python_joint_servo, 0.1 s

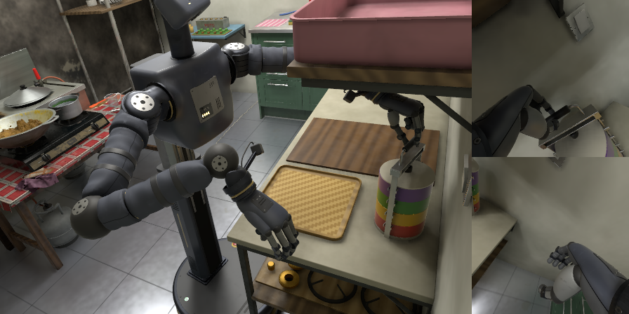R joints 54 62 -45 116 -126 81 -136, 539 -295 245, 0 0 -100, 100 0 0, 47, tips 15 16 124, 21 78 125, 4 79 125, -12 79 122, -28 81 109. L joints 80 39 -74 94 40 -60 55, 697 142 301, 35 -8 -93, -93 12 -35, 4, tips 16 -32 124, 16 -57 126, 7 -45 63, -10 -43 56, -22 -42 51. Torso joints 776. Base. Camera 858 -731 833, -56 62 -55, 79 60 -14
right.servo_j([0.945, 1.080, -0.789, 2.023, -2.193, 1.416, -2.374])
right.gripper.move(0.047)
right.move_thumb(0.015, 0.016, 0.124)
right.move_index(0.021, 0.078, 0.125)
right.move_middle(0.004, 0.079, 0.125)
right.move_ring(-0.012, 0.079, 0.122)
right.move_little(-0.028, 0.081, 0.109)
left.servo_j([1.394, 0.678, -1.291, 1.638, 0.691, -1.041, 0.957])
left.gripper.move(0.004)
left.move_thumb(0.016, -0.032, 0.124)
left.move_index(0.016, -0.057, 0.126)
left.move_middle(0.007, -0.045, 0.063)
left.move_ring(-0.010, -0.043, 0.056)
left.move_little(-0.022, -0.042, 0.051)
torso.move(0.776)
base.move(0.000, 0.000, 0.000)

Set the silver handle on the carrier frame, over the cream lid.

right.gripper.move(0.048)
right.move_little(-0.027, 0.081, 0.109)
left.servo_j([1.383, 0.680, -1.292, 1.641, 0.679, -1.037, 0.964])
left.gripper.move(0.000)
left.move_thumb(0.017, -0.047, 0.120)
left.move_index(0.018, -0.043, 0.120)
left.move_middle(0.006, -0.045, 0.063)
left.move_ring(-0.010, -0.043, 0.055)
left.move_little(-0.021, -0.041, 0.051)
